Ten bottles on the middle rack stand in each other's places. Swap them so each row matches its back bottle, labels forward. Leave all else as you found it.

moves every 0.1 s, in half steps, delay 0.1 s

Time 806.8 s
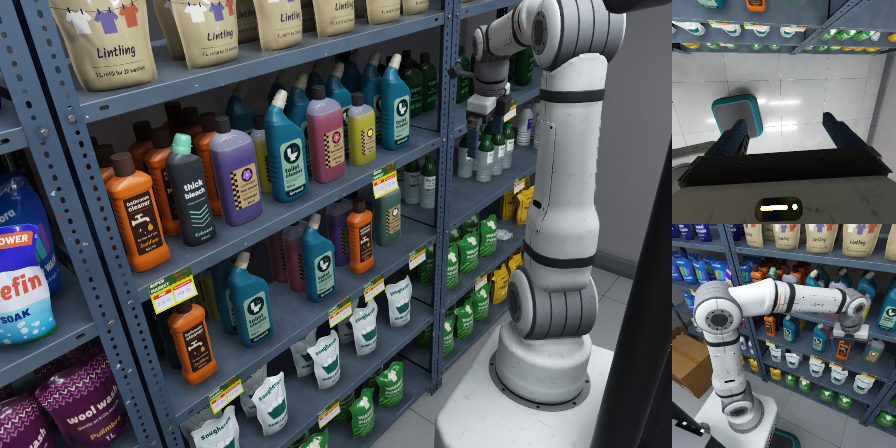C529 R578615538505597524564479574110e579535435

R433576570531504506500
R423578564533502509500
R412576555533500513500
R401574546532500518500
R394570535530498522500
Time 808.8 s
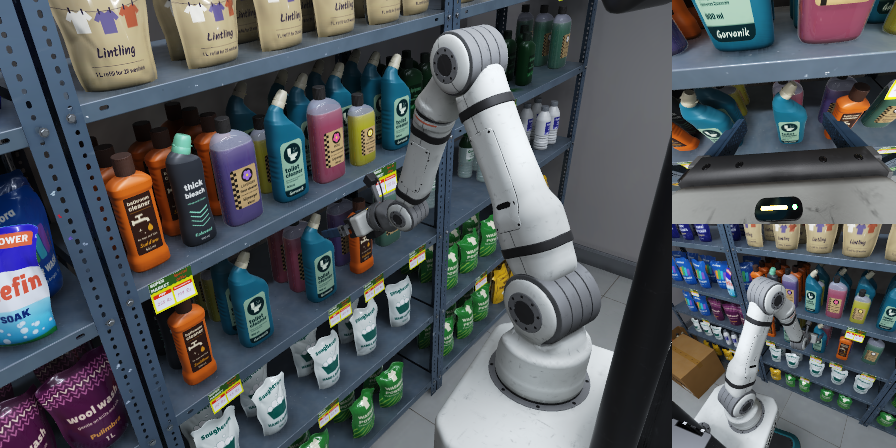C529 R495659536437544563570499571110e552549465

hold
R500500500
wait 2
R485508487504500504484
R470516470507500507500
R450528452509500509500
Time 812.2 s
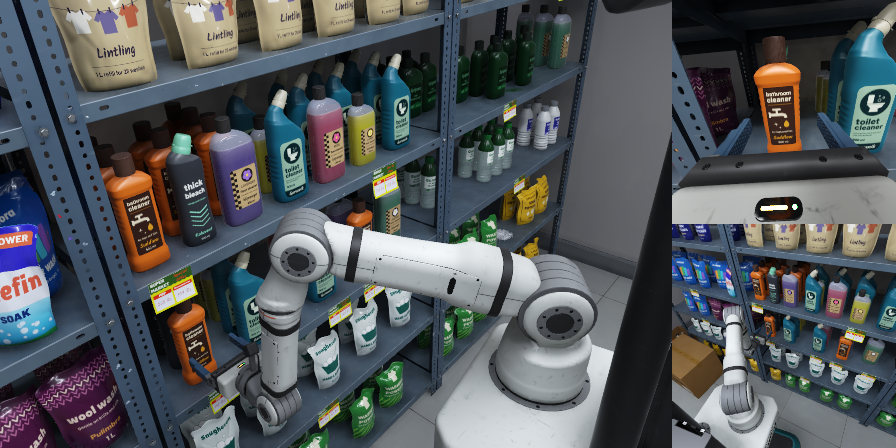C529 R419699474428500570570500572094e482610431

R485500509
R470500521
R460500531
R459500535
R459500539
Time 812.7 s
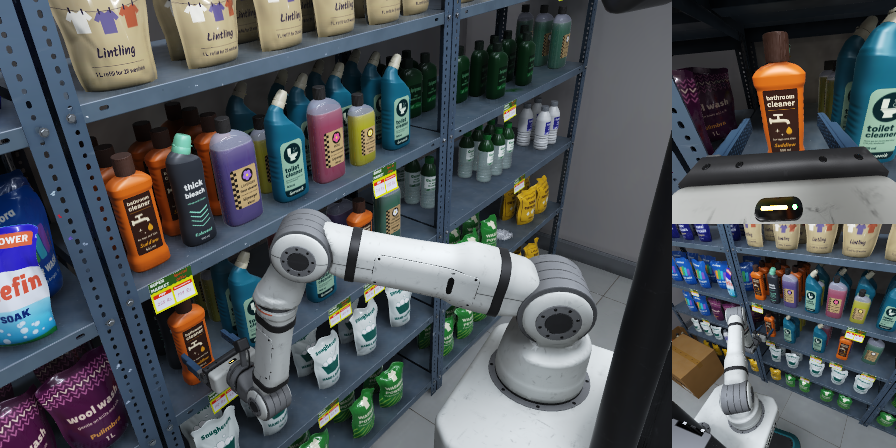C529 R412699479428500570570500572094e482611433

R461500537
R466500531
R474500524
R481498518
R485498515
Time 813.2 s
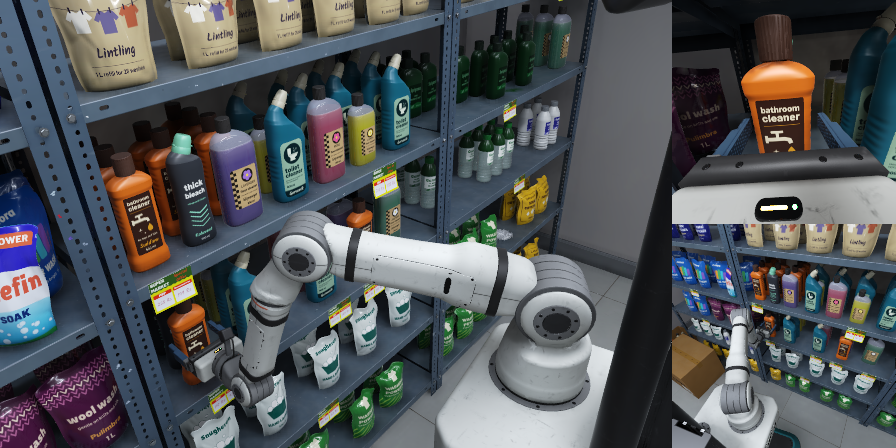C529 R403699487428500570570500572094e483615439

R493500509
hold
hold
R500498500500500500460
R500498500500500500460
R500500500500500500460
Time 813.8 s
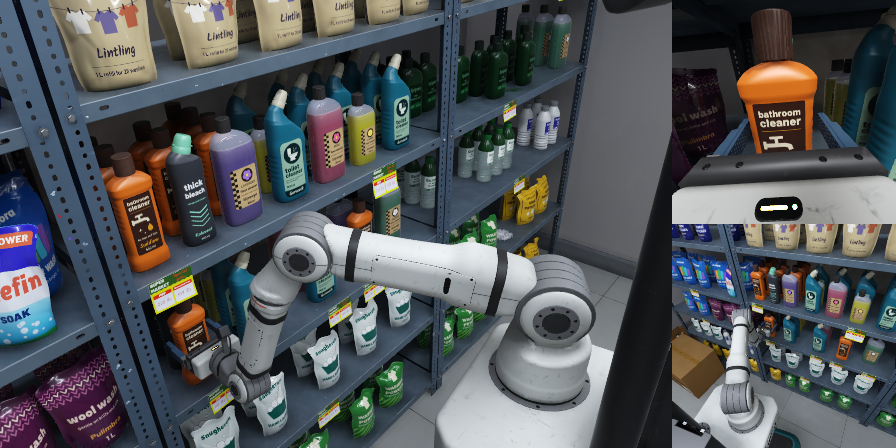C529 R402699488428500570570500572094e483616440

hold
R502500500500500500460
R502500500500500500490
R502500500500500500490
R500500500500500500490
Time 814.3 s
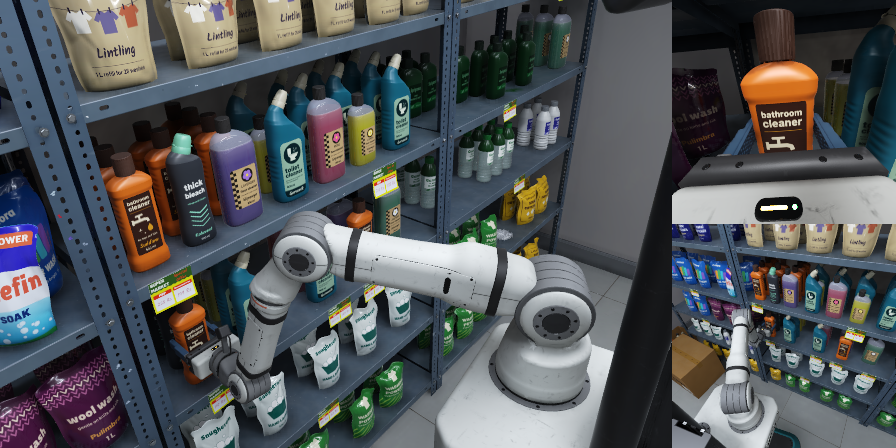C529 R402699488428500570570500572076e483616440

R500494500500500500490
R500482500
R500478500
R500480500
R502490500
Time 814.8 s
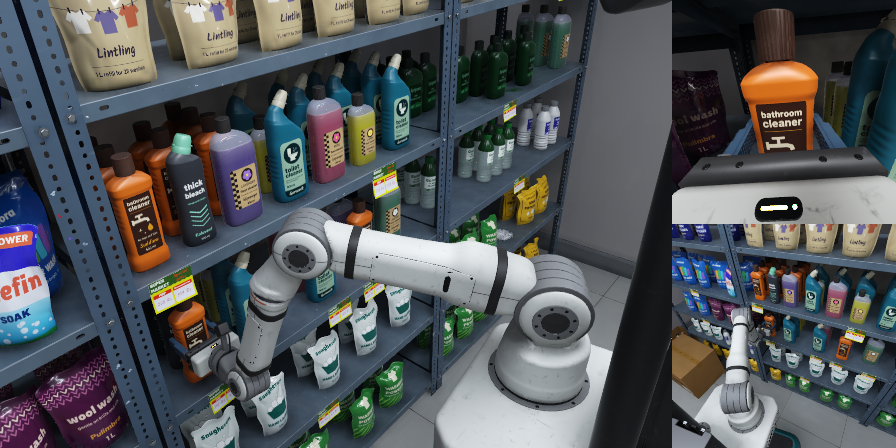C529 R402697488428500570570500572076e483613440

R500494500
hold
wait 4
R502496498
hold
hold
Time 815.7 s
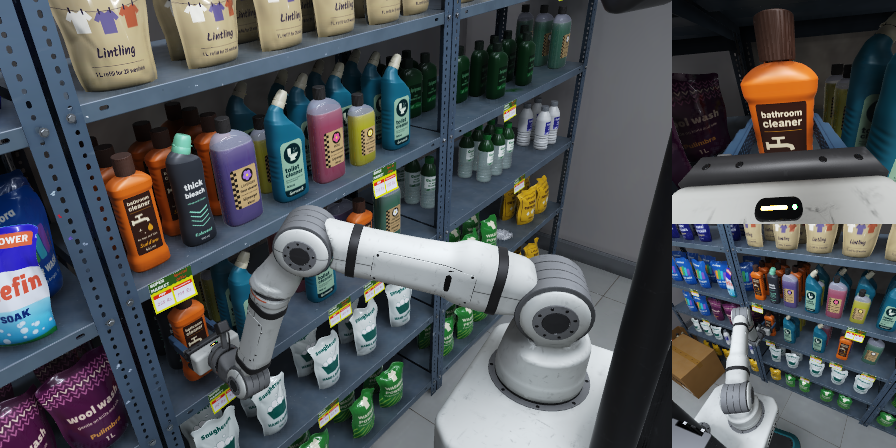C529 R402697488428500570570500572076e483613439

hold
R517496485
R533496467
R552494450
R565494441
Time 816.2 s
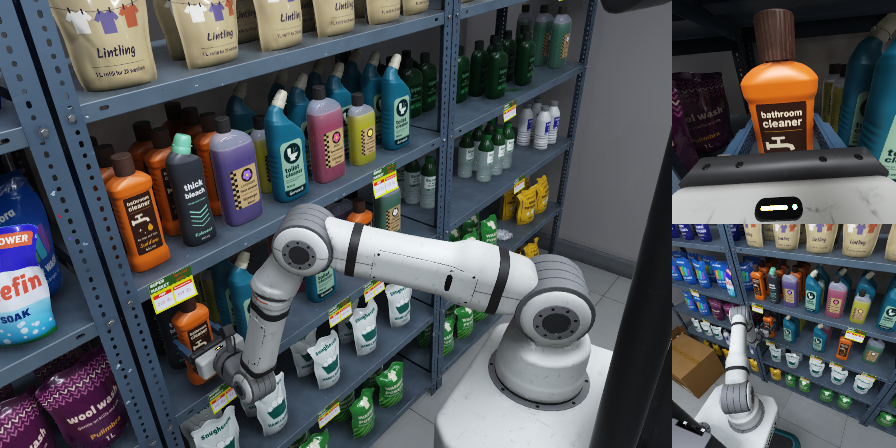C529 R407696484428500569569500572076e483611438

R584496447
R595496464
R602496502
R601496536
R593496563
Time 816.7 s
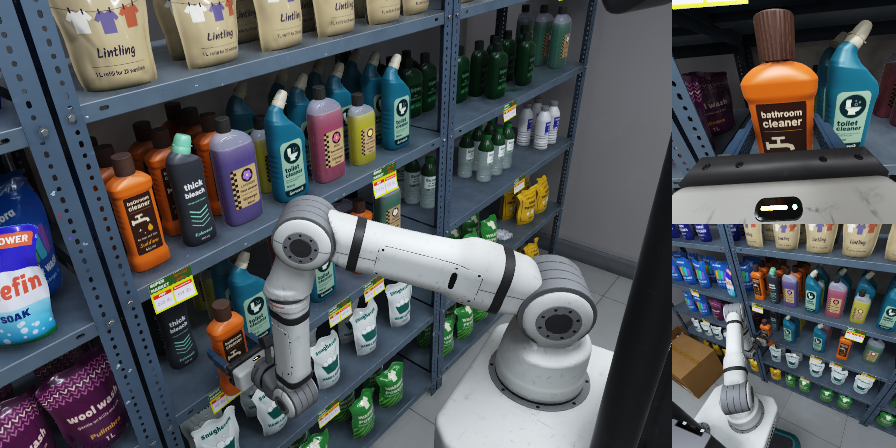C529 R432696478428500569569500572076e485604436

R586496575
R583496580
R581498582
R581498582
R579498582
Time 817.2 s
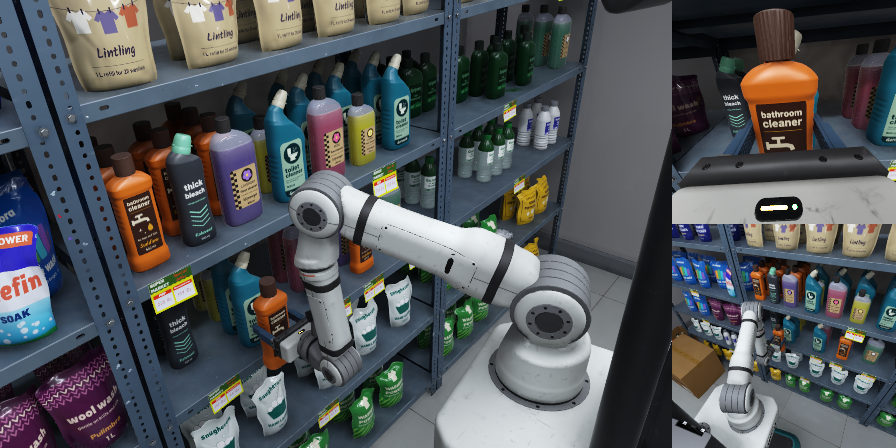C529 R454696498428500569569500572076e492604459

R577496584
R569496587
R550498594
R524498598
R491498587
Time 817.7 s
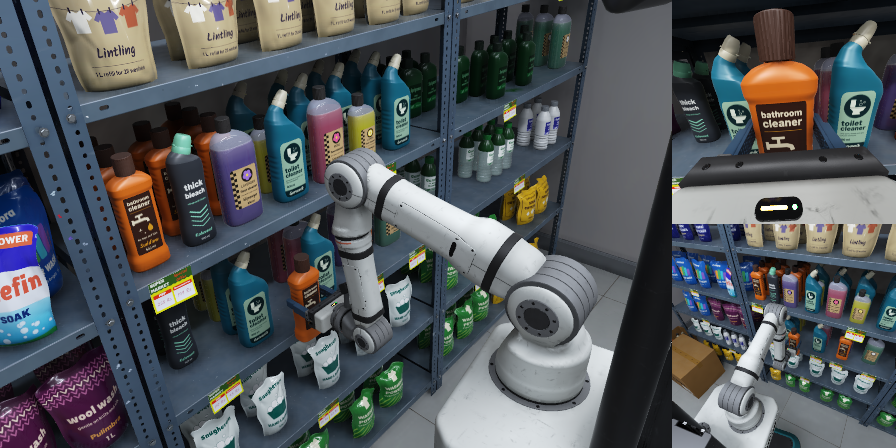C529 R468696522428500569569500572076e509604483

R465496567
R456498546
R463500535
R474506524
R483510513
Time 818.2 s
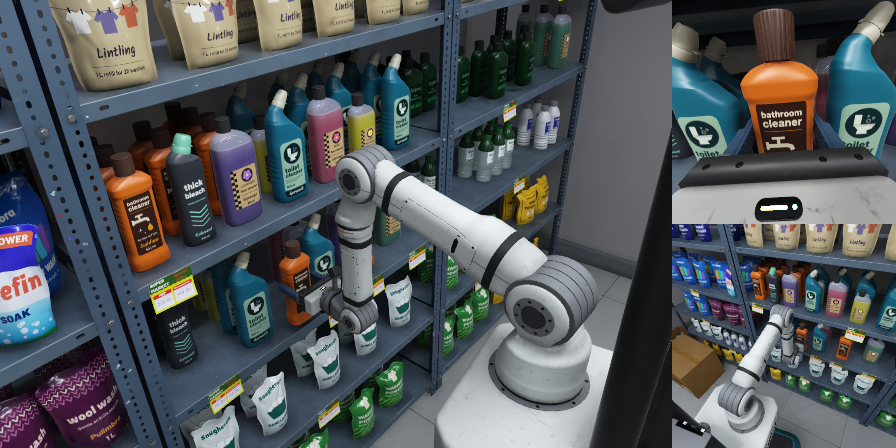C529 R460697535428500570570499572076e511605486

R492514505
R498512500
R500506500
R500500498
hold
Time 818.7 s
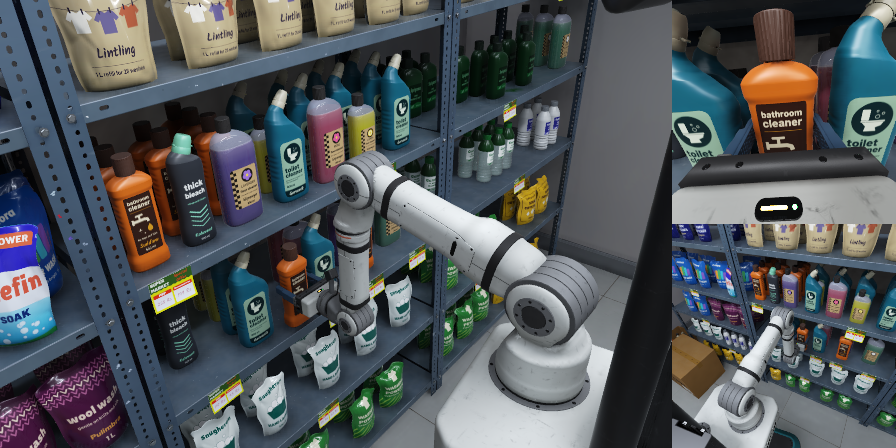C529 R458700536428500570570499572076e510608487

hold
R500500500498500500518
hold
hold
hold
hold
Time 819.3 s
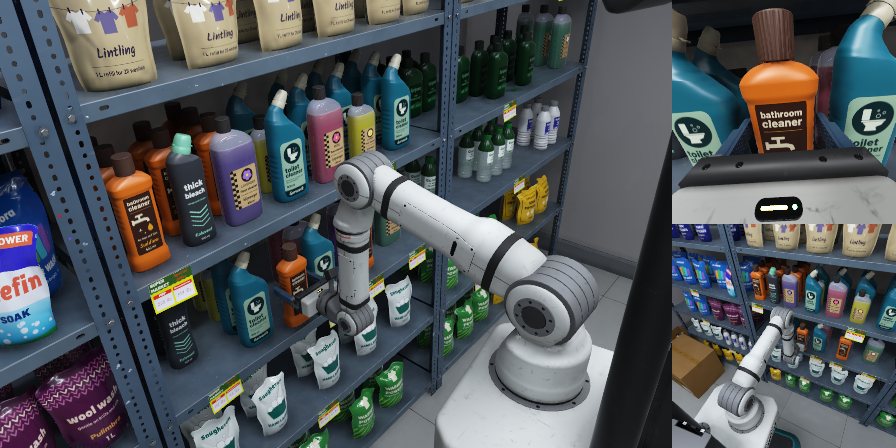C529 R458700536428500570570500572094e510608486

R502500500
hold
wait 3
R517500483
R533498465500500500495
R552492444
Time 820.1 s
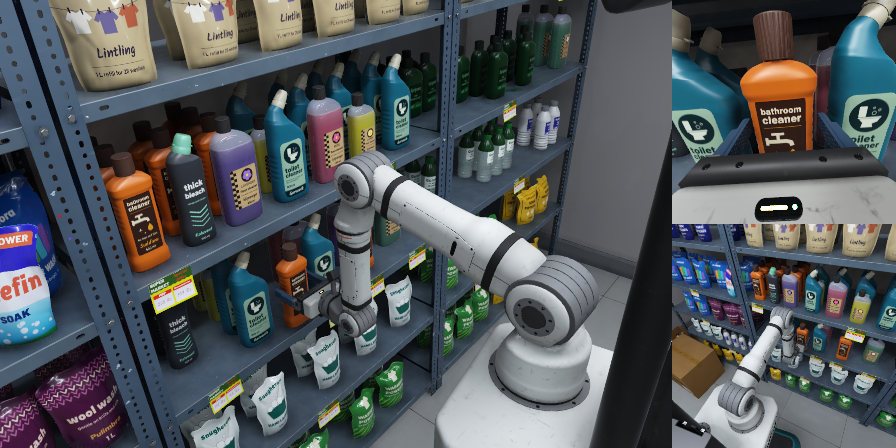C529 R461700534428500570570500572094e510608486

R560484429
R548460422
R522434422
R492414430
R475406442
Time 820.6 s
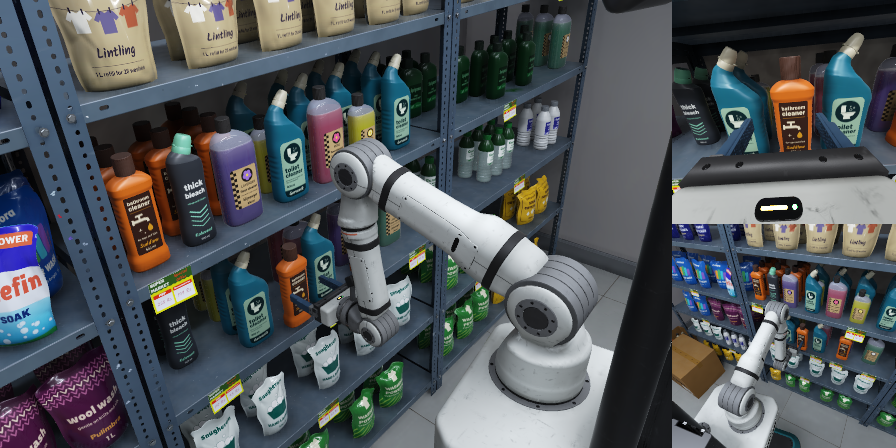C529 R471690515428501570570500572089e508600481

R464402453
R458402457
R456402457
R456402457
R458402457502500500500
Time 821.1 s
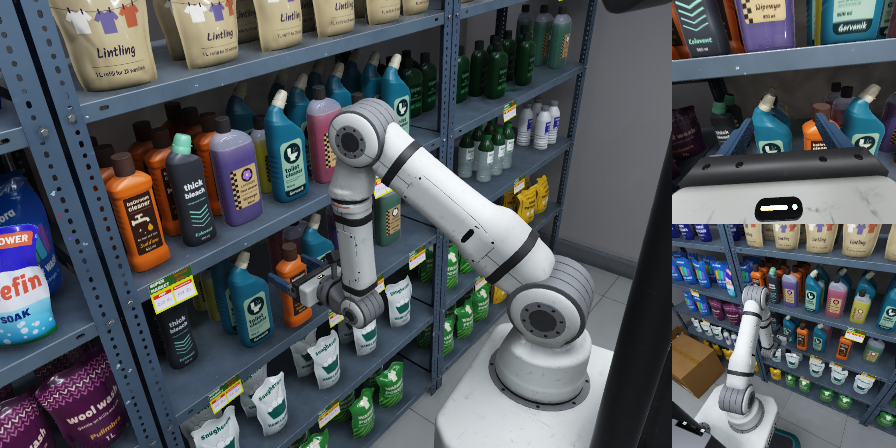C529 R460662502428500570570500572089e511570456

R458402457
R458402457
R458402457
R456402457
R457402459
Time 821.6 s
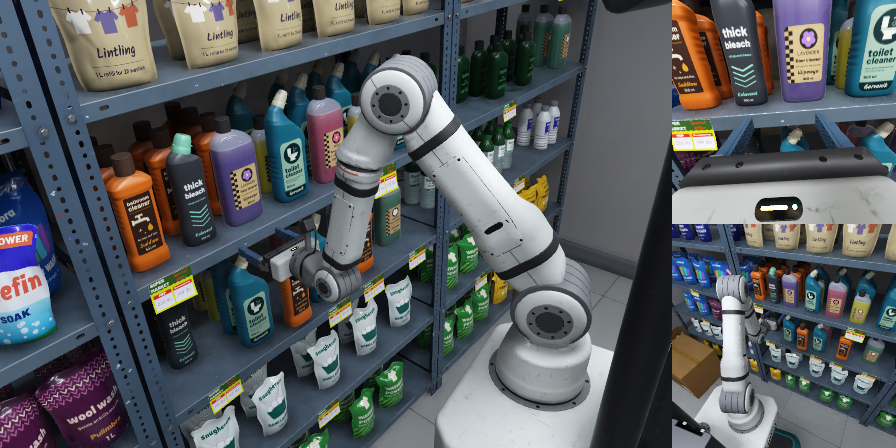C529 R449637490428500570570500572089e525551438

R453402462
R449406468
R446420482
R446438498
R455464512
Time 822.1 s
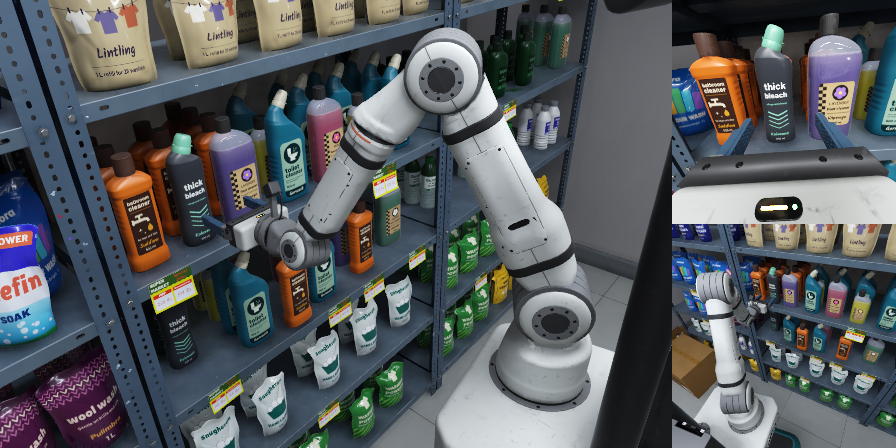C529 R436615484428500570570500572089e536544429

R467482519
R483494513
R493498507
hold
hold
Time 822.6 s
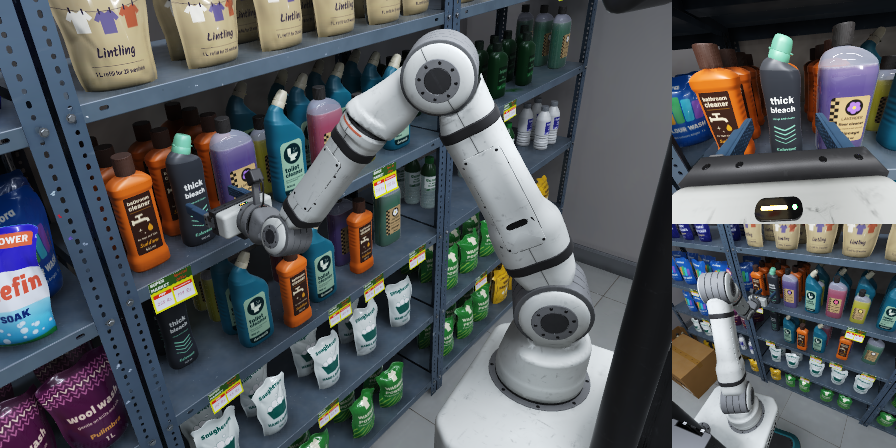C529 R431612487428500570570500572089e534544430

hold
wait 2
R487500511
R474500522
R463500533
R459500537
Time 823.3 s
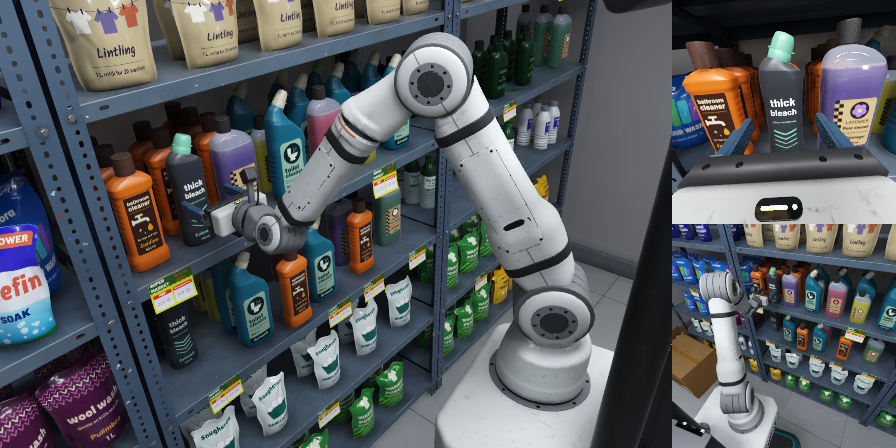C529 R427612491428500569569500572089e531546432

R461498539
R463500535
R468500531
R476500524
R481500518
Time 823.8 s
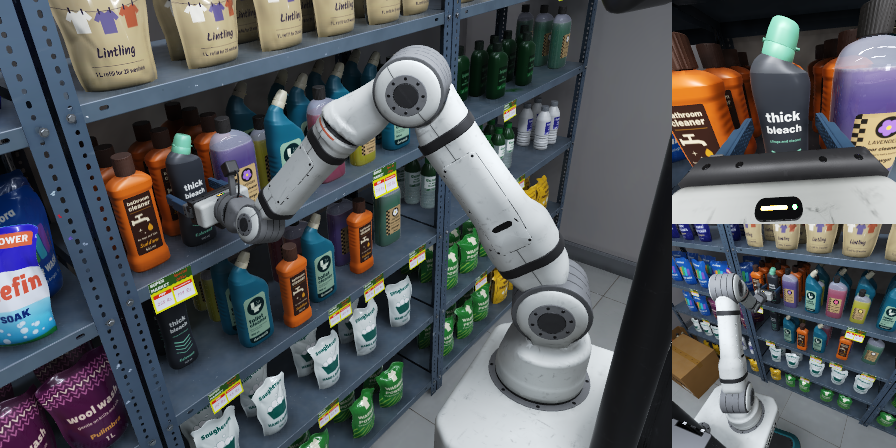C529 R418612499428500570570500572089e525551437

R487498513
R493500509
hold
hold
R502498498500500500460
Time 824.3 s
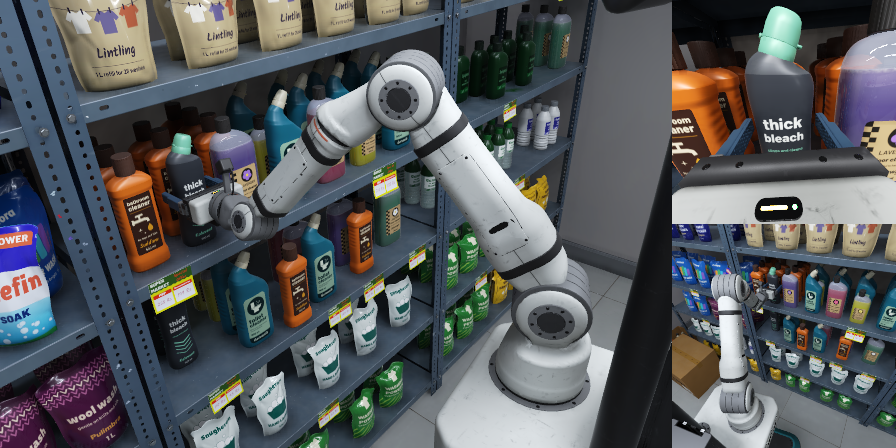C529 R416612501428500569569500572089e524552438

R500498498500500500460
R500500500500500500460
R500500500500500500460
R500500500500500500460
R500500500500500500490
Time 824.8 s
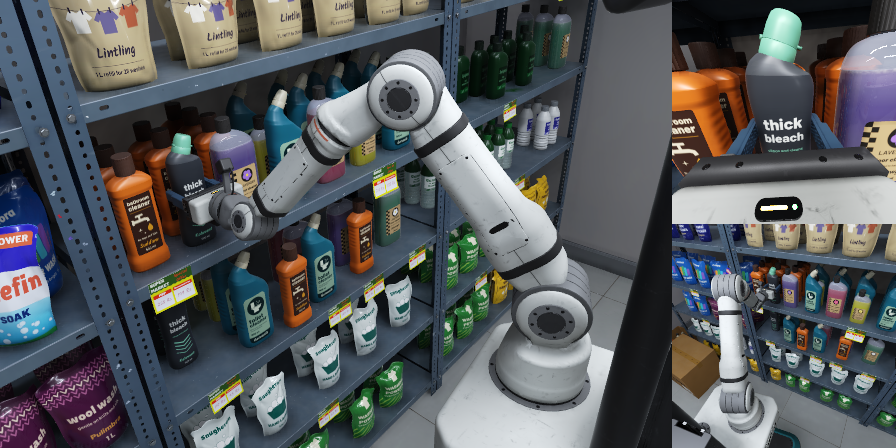C529 R416612501428500569569500572070e524552438

R500498500500500500490
R500488500500500500490
R500478500
R502478500
hold
R502494500
hold
